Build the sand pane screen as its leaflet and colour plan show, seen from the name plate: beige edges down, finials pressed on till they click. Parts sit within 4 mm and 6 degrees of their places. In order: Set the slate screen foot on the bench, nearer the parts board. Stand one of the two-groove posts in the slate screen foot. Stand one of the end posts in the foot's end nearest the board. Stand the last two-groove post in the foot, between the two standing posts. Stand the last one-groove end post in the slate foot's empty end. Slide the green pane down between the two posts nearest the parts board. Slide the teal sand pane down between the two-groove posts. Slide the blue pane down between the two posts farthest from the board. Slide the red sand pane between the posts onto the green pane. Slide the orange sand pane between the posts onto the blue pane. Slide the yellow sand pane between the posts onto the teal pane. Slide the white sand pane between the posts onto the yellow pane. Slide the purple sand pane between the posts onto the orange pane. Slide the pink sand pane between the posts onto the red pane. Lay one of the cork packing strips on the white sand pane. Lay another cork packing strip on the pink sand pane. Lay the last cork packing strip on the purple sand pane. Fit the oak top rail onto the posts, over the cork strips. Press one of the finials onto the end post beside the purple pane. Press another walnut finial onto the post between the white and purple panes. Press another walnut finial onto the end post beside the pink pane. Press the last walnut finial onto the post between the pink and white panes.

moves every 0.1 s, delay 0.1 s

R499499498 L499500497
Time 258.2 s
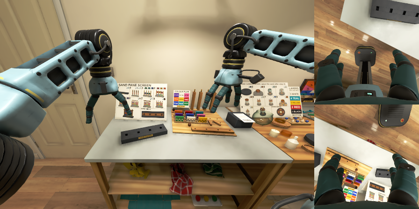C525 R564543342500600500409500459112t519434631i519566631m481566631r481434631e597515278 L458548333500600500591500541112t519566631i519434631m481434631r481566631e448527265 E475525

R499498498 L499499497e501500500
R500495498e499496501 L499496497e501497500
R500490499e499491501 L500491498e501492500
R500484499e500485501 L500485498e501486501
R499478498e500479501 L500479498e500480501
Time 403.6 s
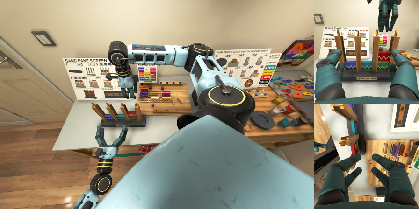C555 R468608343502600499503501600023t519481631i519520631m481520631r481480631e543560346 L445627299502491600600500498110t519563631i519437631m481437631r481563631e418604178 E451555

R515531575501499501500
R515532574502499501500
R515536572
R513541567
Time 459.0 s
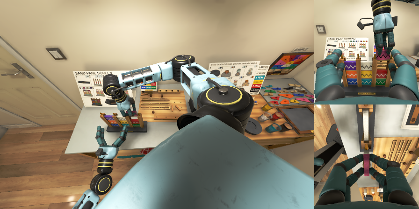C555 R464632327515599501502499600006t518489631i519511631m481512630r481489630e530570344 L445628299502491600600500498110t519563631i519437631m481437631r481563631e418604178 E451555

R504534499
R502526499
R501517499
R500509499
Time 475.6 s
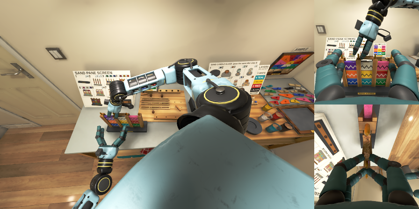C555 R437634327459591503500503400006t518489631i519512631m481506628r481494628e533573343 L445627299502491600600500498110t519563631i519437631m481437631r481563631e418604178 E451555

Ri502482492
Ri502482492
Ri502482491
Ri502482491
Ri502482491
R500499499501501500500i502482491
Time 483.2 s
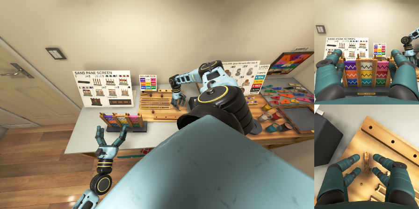C555 R545677368522591465415500447028t518478631i519522631m481522631r481478631e560573338 L445627299502491600600500498110t519563631i519437631m481437631r481563631e417604178 E451555

R503514493
R502511494
hold
hold
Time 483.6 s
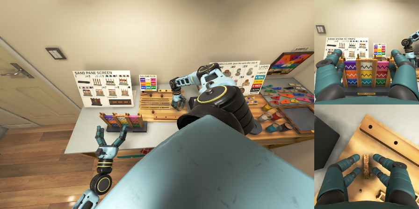C555 R546681366521591465415500448028t518478631i519522631m481522631r481478631e559576337 L445627299502491600600500499110t519563631i519437631m481437631r481563631e417604177 E451555

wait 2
Rt500504500i500496500m500495500r500505500
hold
Rt500504500m500495500
Rt500504500i500496500m500495500r500505500
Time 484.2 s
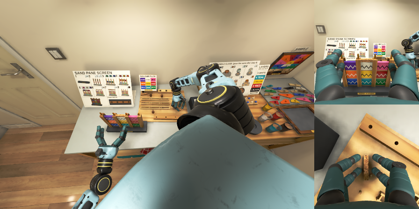C555 R546682366521591465415500447023t518481631i519520631m481519631r481481631e559576337 L445627299502491600600500498110t519563631i519437631m481437631r481563631e417604178 E451555

Rt500504500i500496500m500495500r500505500
Rt500504500m500495500
Rt500504500i500496500m500495500r500505500
Rt500504500i500496500
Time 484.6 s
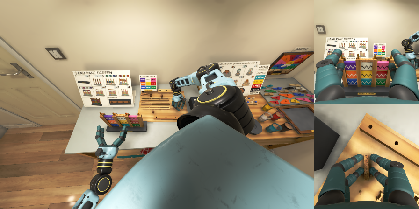C555 R546682366521591465415500447014t518485631i519515631m481513631r481486631e559576337 L445627299502491600600500498110t519563631i519437631m481437631r481563631e417604178 E451555

Rt500504500m500500499r500499500
Rt500501500i500499500m500497499r500503499
Rt500503499i500495498m500491497r500509497
Rt500506497i500489495m500485494r500515494
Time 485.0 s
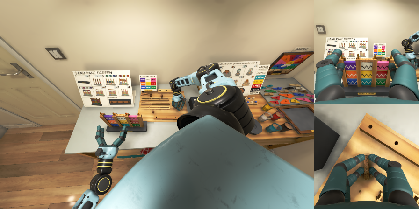C555 R546681366521591465415500447006t518489631i519512631m481513631r481486631e559576337 L445627299502491600600500499110t519563631i519437631m481437631r481563631e417604178 E451555

Rt500509495i500485493m500481491r500519491
hold
Ri500492496
Rt500505498
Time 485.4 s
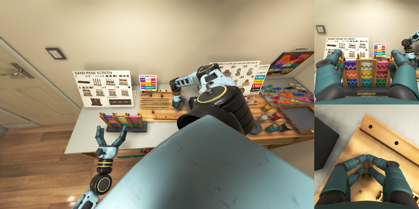C555 R546682366521591465415500447000t518493628i519505628m481511631r481488631e559576337 L445627299502491600600500498110t519563631i519437631m481437631r481563631e417604178 E451555

R501498499
R501492499
R499484498501499500500
R493476495501497500500
R483471490500495500500
R466470482500490500500
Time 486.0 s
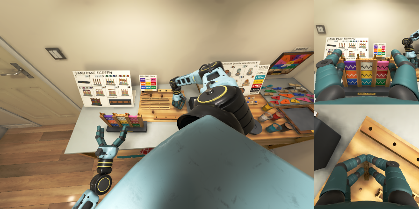C555 R546678366522592466415500447000t518493628i519505628m481511631r481488631e561573337 L445627299502491600600500498110t519563631i519437631m481437631r481563631e417604177 E451555

R451470474499486500500
R440467468499482500500
R434461466499479500500
R434453466500477500500
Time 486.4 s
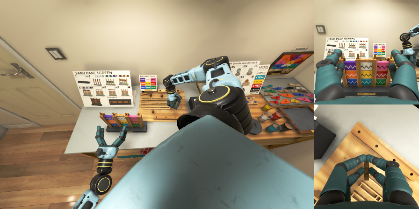C555 R533669360526591469423500436000t518493628i519505628m481511631r481488631e563569338 L445627299501491600600500499110t519563631i519437631m481437631r481563631e417604178 E451555

R436447466500476500500
R440441468500477500500e479493509
R444438470499477500500e475493510
R443437470499477499500
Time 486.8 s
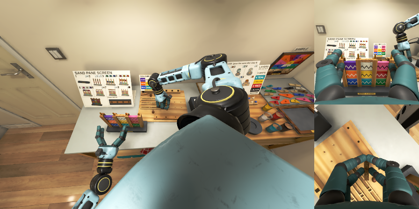C555 R513653350533592477442501419000t518493628i519505628m481511631r481488631e559567341 L445627299501491600600500499110t519563631i519437631m481437631r481563631e418604178 E451555

R442440469499476499500
R437446466499476499500
R433454464499476499500
R431464463500477500500e430499503
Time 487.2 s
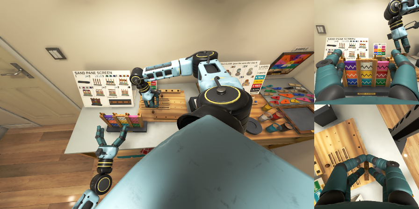C555 R495635341538592486464500407000t518493628i519505628m481511631r481488631e548566344 L445627299501491600600500499110t519563631i519437631m481437631r481563631e418604178 E451555

R433474463500479500500e426491499
R442484468500482500500e433484496
R455491474500485500500e446484494
R470498483500489500500e462487494
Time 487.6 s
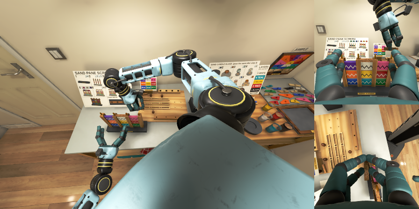C555 R474625331541591495487500401000t518493628i519505628m481511631r481488631e527564345 L445627299501491600600500499110t519563631i519437631m481437631r481563631e418604178 E451555

R483503490500492501500e478491496
R492506495
R497506497500497501500
hold
